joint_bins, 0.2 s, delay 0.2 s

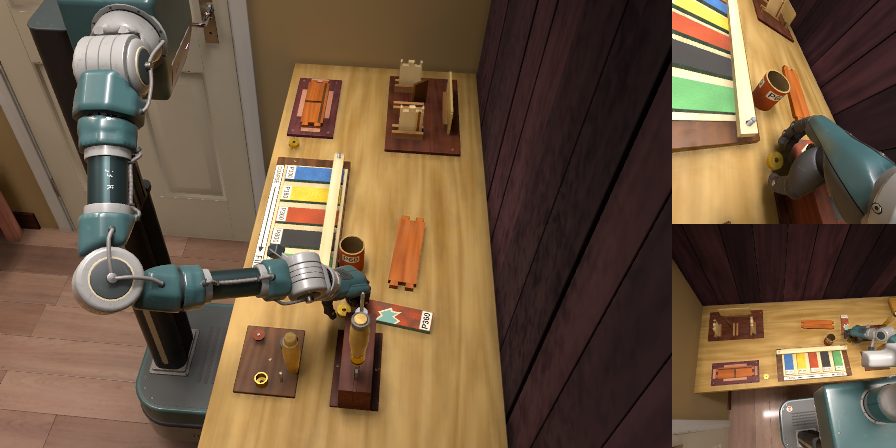R joints 6 59 -33 99 74 -39 -37, 440 -255 33, 4 -2 -100, 65 76 1, 46, tips 15 17 124, 24 78 125, 7 78 125, -10 40 66, -21 39 59. Torso joints 899. Base. Camera 483 -1003 1094, -5 67 -74, 100 8 0

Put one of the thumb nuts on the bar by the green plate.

128 126 127 125 128 129 125 65 128 129 128 128 128 128 128 128 128 128 128 128 128 128 128 128 128 128 128
